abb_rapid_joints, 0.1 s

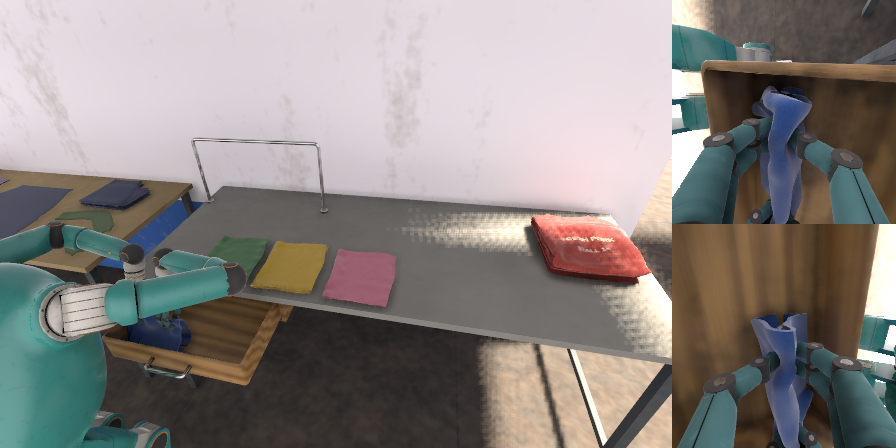R joints 76 58 -67 123 88 -89 -101, 313 -150 766, -32 0 -95, -95 0 32, 7, tips 0 -11 144, 12 13 147, -12 12 147. L joints 94 31 -81 104 -87 82 93, 313 -20 765, -33 1 -95, 95 1 -33, 7, tips 0 10 144, 12 -15 147, -12 -15 147. Torso joints 415. Base. Camera -324 -951 1683, 80 24 -55, 25 -97 -6
T_ROB_R: MoveAbsJ [75.9,58.4,-67.3,122.6,87.7,-89.2,-100.7], vmax, fine, tool0;
T_ROB_R: g_MoveTo 6.8;
T_ROB_R: Set_thumb [0.0,-11.1,144.3];
T_ROB_R: Set_index [11.5,13.2,146.9];
T_ROB_R: Set_middle [-11.5,12.3,147.0];
T_ROB_L: MoveAbsJ [94.1,30.9,-80.9,104.4,-87.3,81.9,92.7], vmax, fine, tool0;
T_ROB_L: g_MoveTo 7.3;
T_ROB_L: Set_thumb [0.0,9.9,144.3];
T_ROB_L: Set_index [11.5,-14.6,146.5];
T_ROB_L: Set_middle [-11.5,-14.5,147.0];
Set_torso [415.5];
Set_base [0.0,0.0,0.0];

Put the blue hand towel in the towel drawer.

T_ROB_R: MoveAbsJ [75.3,57.6,-67.9,120.1,85.2,-88.2,-102.5], vmax, fine, tool0;
T_ROB_R: g_MoveTo 0.4;
T_ROB_R: Set_thumb [0.0,-0.7,140.0];
T_ROB_R: Set_index [11.5,2.6,142.8];
T_ROB_R: Set_middle [-11.5,0.8,142.3];
T_ROB_L: MoveAbsJ [93.5,30.7,-81.7,102.4,-89.4,80.9,90.8], vmax, fine, tool0;
T_ROB_L: g_MoveTo 0.3;
T_ROB_L: Set_thumb [0.0,-0.8,139.0];
T_ROB_L: Set_index [11.5,-5.0,142.4];
T_ROB_L: Set_middle [-11.5,-3.3,142.7];
Set_base [0.1,0.0,0.0];
